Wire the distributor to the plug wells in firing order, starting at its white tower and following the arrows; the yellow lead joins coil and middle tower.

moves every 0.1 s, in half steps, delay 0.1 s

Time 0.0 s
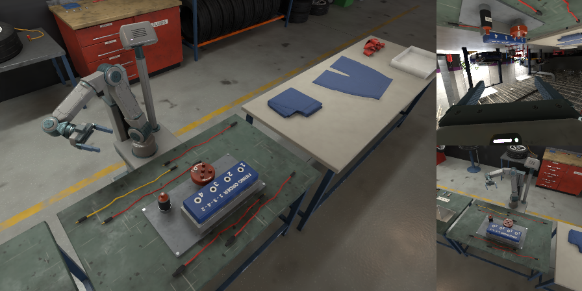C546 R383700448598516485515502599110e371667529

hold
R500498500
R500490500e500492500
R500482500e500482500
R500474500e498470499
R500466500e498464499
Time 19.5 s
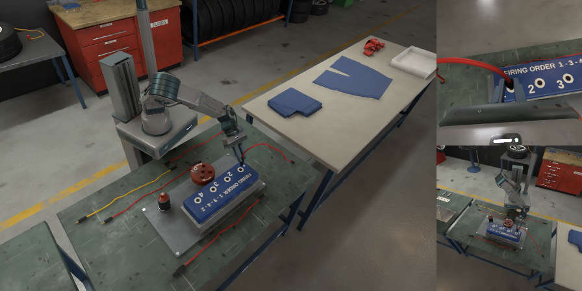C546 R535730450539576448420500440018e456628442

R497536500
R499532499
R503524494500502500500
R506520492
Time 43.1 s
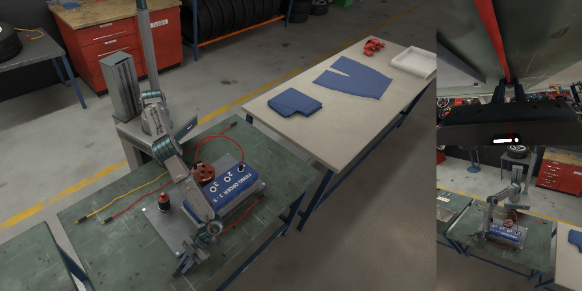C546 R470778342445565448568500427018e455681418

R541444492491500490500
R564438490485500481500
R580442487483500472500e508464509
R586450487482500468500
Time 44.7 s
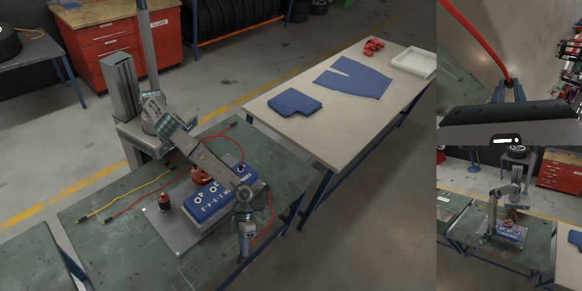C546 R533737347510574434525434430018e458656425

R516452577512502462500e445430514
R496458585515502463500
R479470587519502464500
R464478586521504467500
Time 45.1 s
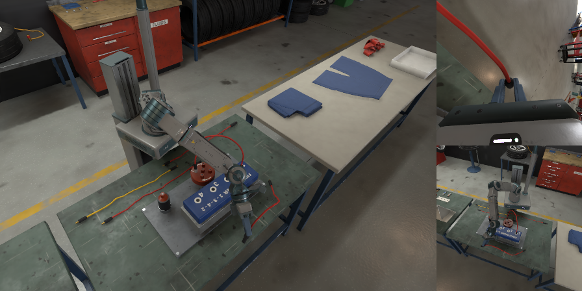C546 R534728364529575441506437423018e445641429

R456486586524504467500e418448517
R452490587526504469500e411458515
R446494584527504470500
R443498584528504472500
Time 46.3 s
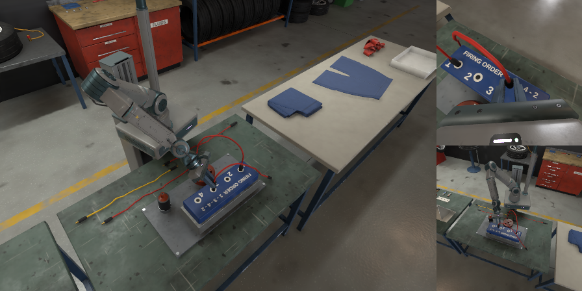C546 R501728416563576483477497403018e397627442

R504526529
R505514509
hold
hold
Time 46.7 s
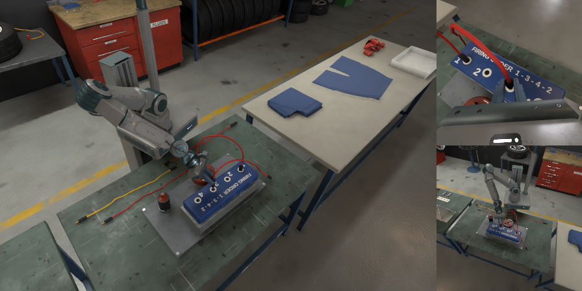C546 R501731420564576485478500403018e393634437

hold
R500500500
hold
hold
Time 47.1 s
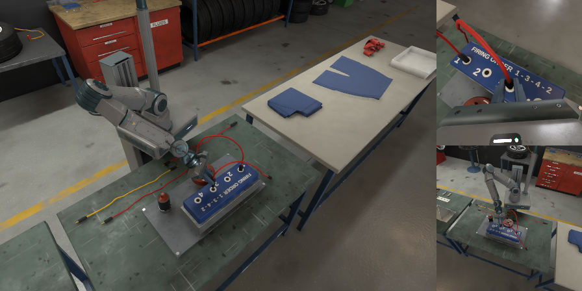C546 R501731420564576485478500403018e393634437

hold
R497512500
R496524501
R496524501
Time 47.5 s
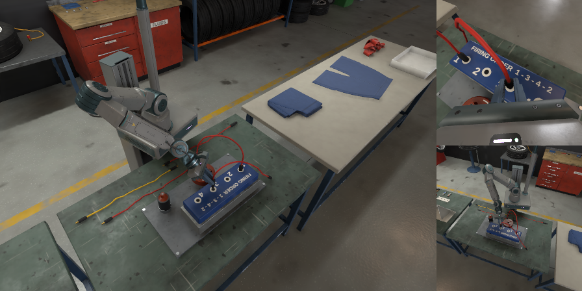C546 R501734420564576485478500403018e391638435

R500516500
R507512499
R511514498
R507514499
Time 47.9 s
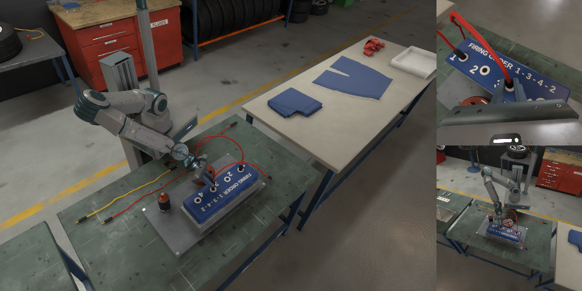C546 R502737420563576485478500403018e391643432

R500514500
R500512500
hold
hold
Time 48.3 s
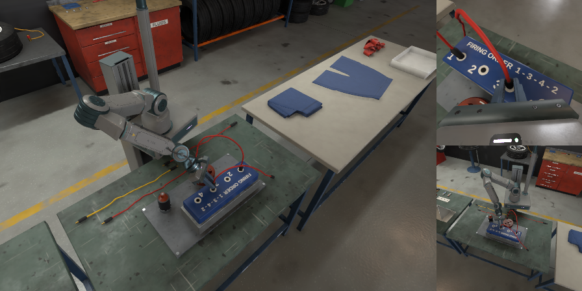C546 R502738420564576485478500403018e390646430

hold
hold
hold
R500518500
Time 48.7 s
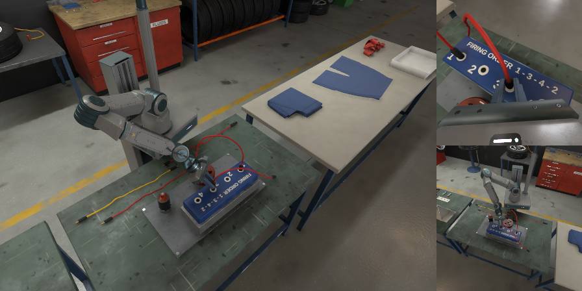C546 R502738420564576485478500403018e390646430

R500530500
R500534500501502501500
R500532500503502503500
R500538500
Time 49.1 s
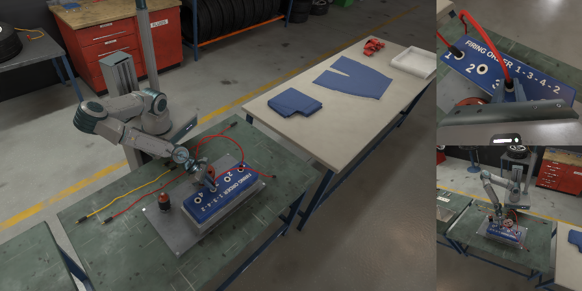C546 R502741420565574484477499403018e388652428

R500542500504500507500
R500538500
hold
R500522500
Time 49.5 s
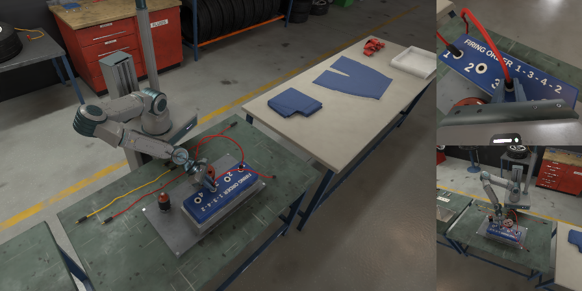C546 R502742420565574484477499403018e387654427

R501512501503500506500
R501504501
R501498501
R501496501
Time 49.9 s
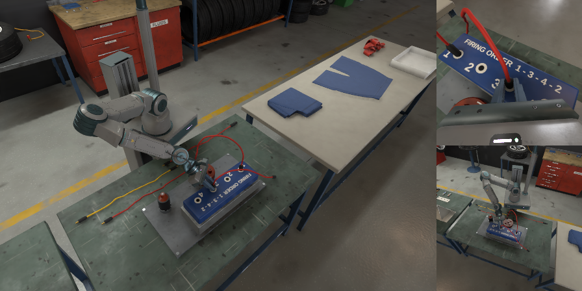C546 R502742419564575485477500403018e388652428

R501494501
hold
hold
R501494501500500500511
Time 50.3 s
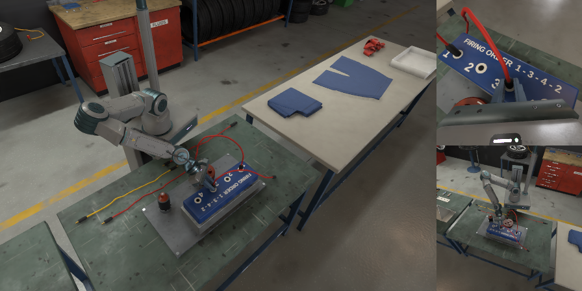C546 R502742419564576485477500403018e389651428

hold
hold
hold
R493496501
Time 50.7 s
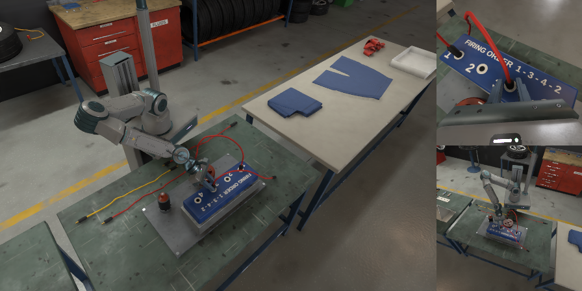C546 R502741420564576485477500403029e389651428

R484488503
R471474507
R461458511
R464448511
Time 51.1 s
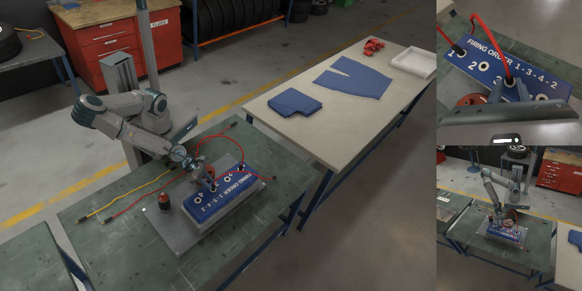C546 R497736421564576485477500403029e386642435

R481450509500502500500
R497456506503502500500
R500460506503502500500
R500458506503502500503e537428556
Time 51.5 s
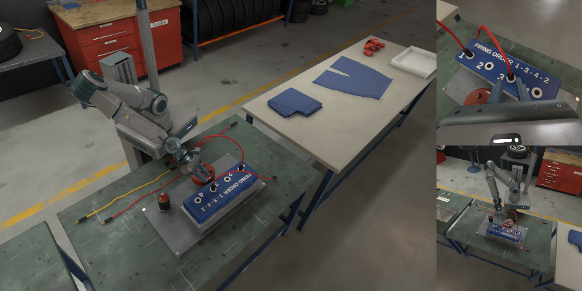C546 R494726422564576485476501403029e391625447

R519446507507510499500e510466534
R546426507513518496500e494494511
R567420512510510496500e500502497
R579420515496496496500e520496493
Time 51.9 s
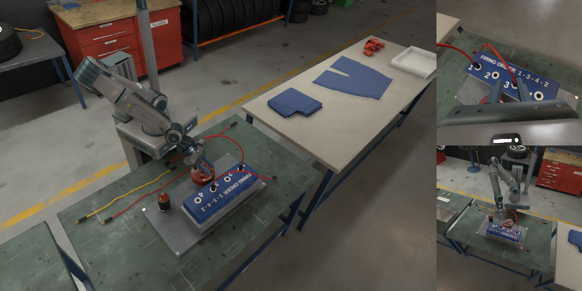C546 R502712424563576485469507405032e392620451

R587426516490490492500e538486498
R591428512492496488500e555472510
R592430509495504483500
R593430510500508479500
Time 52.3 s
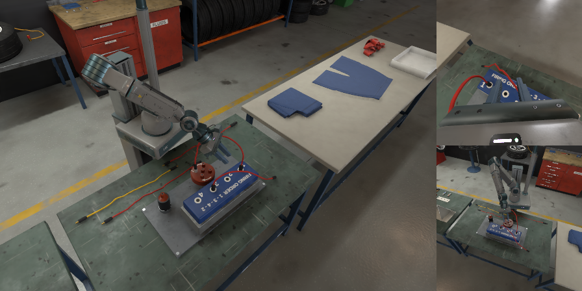C546 R521697427569570483472504404032e403615453

R594434512504514478500
R594438515508518476500
R591444523513522475500e624436622
R584450527515526475500e601460600
